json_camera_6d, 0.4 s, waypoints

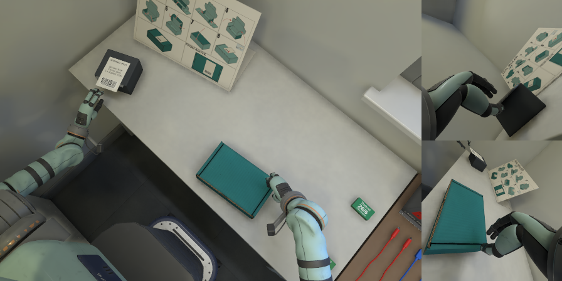R 177 143 928, -1 27 96, -28 -92 26, 20, tips 12 23 104, 17 56 105, 3 55 105. L -363 -141 1062, 30 -67 68, -17 66 73, 24, tips 13 -21 105, 17 -58 106, 4 -58 105. Base. Camera 1058, 1 -29 -96
{"right": {"position": [0.177, 0.143, 0.928], "rotation": [-0.959, 0.270, -0.082, -0.282, -0.924, 0.260], "gripper": 0.020, "thumb": [0.012, 0.023, 0.104], "index": [0.017, 0.056, 0.105], "middle": [0.003, 0.055, 0.105]}, "left": {"position": [-0.363, -0.141, 1.062], "rotation": [0.939, 0.333, -0.090, -0.165, 0.662, 0.731], "gripper": 0.024, "thumb": [0.013, -0.021, 0.105], "index": [0.017, -0.058, 0.106], "middle": [0.004, -0.058, 0.105]}, "base": [0.000, 0.000, 0.000]}

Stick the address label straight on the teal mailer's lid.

{"right": {"position": [0.177, 0.143, 0.928], "rotation": [-0.959, 0.270, -0.082, -0.282, -0.924, 0.260], "gripper": 0.020, "thumb": [0.012, 0.023, 0.105], "index": [0.017, 0.056, 0.105], "middle": [0.003, 0.055, 0.105]}, "left": {"position": [-0.347, -0.179, 1.074], "rotation": [0.938, 0.334, -0.090, -0.165, 0.663, 0.731], "gripper": 0.024, "thumb": [0.013, -0.021, 0.105], "index": [0.017, -0.058, 0.106], "middle": [0.004, -0.057, 0.105]}, "base": [0.000, 0.000, 0.000]}
